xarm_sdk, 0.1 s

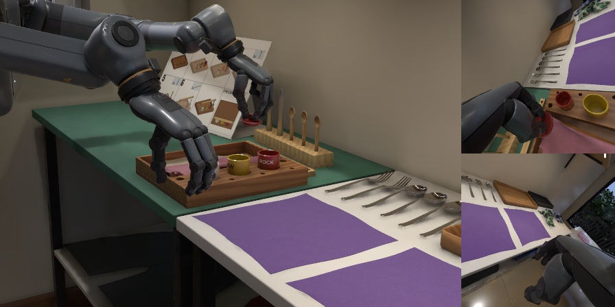R 412 -489 956, 0 -1 -100, 76 -65 1, 55, tips 16 11 124, 27 82 125, 6 83 125, -16 83 121. L 638 -31 945, -3 1 -100, -92 39 3, 6, tips 17 -32 123, 24 -53 124, 6 -55 124, -14 -43 56. Base. Camera 294 -1378 1264, 20 94 -29, 98 -21 2
right.set_servo_cartesian([412.1, -489.1, 956.2, 179.7, 0.2, 49.4])
right.set_gripper_position(489)
right.move_thumb(16.4, 10.8, 123.6)
right.move_index(26.8, 82.5, 124.6)
right.move_middle(5.6, 82.6, 124.7)
right.move_ring(-15.8, 82.6, 121.4)
left.set_servo_cartesian([637.5, -30.9, 945.0, 178.4, -0.2, -112.8])
left.set_gripper_position(54)
left.move_thumb(16.8, -31.7, 123.3)
left.move_index(24.1, -53.4, 124.3)
left.move_middle(5.6, -55.3, 124.3)
left.move_ring(-13.6, -42.7, 56.1)
base.move(0.0, 0.0, 0.0)

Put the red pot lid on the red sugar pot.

right.set_servo_cartesian([412.0, -489.1, 956.1, 179.7, 0.2, 49.4])
right.set_gripper_position(494)
right.move_thumb(16.3, 10.9, 123.6)
right.move_index(26.4, 82.7, 124.5)
right.move_middle(5.6, 82.8, 124.8)
right.move_ring(-15.3, 82.8, 121.4)
left.set_servo_cartesian([647.3, -74.1, 934.2, 179.5, -0.2, -116.5])
left.set_gripper_position(0)
left.move_thumb(17.7, -45.6, 119.2)
left.move_index(24.0, -47.7, 122.2)
left.move_middle(5.6, -47.7, 120.4)
left.move_ring(-13.4, -42.2, 56.6)
